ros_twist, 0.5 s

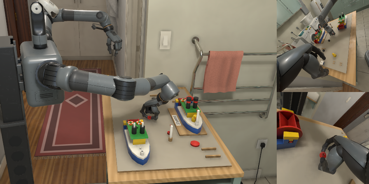R 565 -151 895, 0 1 -100, -50 87 1, 8, tips 17 29 107, 25 62 109, 6 44 66, -13 41 59. L 500 296 1131, -2 0 -100, -50 87 1, 19, tips 16 -22 124, 26 -71 125, 6 -44 75, -13 -40 66. Base. Camera -42 -1426 1711, 35 84 -42, 93 -37 4

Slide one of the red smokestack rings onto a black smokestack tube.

right_twist: {linear: {x: -0.120, y: -0.144, z: 0.126}, angular: {x: -0.01, y: 0.01, z: -0.34}}
right_gripper: {position: 0.000}
right_thumb: {thumb_x: 0.000, thumb_y: 0.000, thumb_z: 0.000}
right_index: {index_x: 0.000, index_y: 0.000, index_z: 0.000}
right_middle: {middle_x: 0.000, middle_y: 0.000, middle_z: 0.000}
right_ring: {ring_x: 0.000, ring_y: 0.000, ring_z: 0.000}
left_twist: {linear: {x: 0.000, y: 0.000, z: 0.000}, angular: {x: 0.00, y: 0.00, z: 0.00}}
left_gripper: {position: 0.020}
left_thumb: {thumb_x: 0.000, thumb_y: 0.000, thumb_z: 0.000}
left_index: {index_x: 0.000, index_y: 0.000, index_z: 0.000}
left_middle: {middle_x: 0.000, middle_y: 0.000, middle_z: 0.000}
left_ring: {ring_x: 0.000, ring_y: 0.000, ring_z: 0.000}
cmd_vel: {linear: {x: 0.000, y: 0.000}, angular: {z: 0.000}}
